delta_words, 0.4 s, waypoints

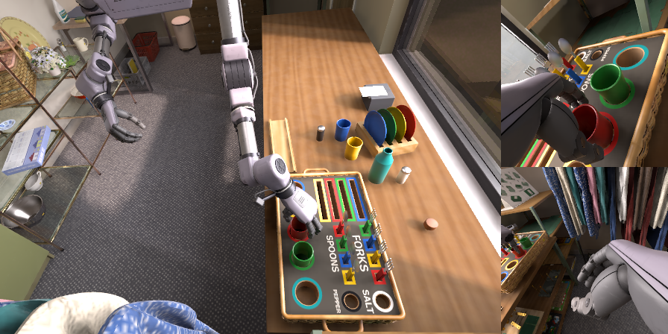R -445 578 678, 72 69 2, -10 14 -99, 26, tips 15 26 125, 22 67 125, 5 67 125, -13 68 122, -33 68 109. L 84 741 370, 3 100 0, -80 2 61, 68, tips 15 -4 124, 24 -88 126, 5 -88 126, -11 -40 62, -27 -38 56. Base. Camera 851, -7 77 64, 100 9 0

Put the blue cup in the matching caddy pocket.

R close 1t500500500i500500500m500500500r500500500l500500500 L up 2 close 1t500499500i500500500m500500500r500500504l500500502 B500500500
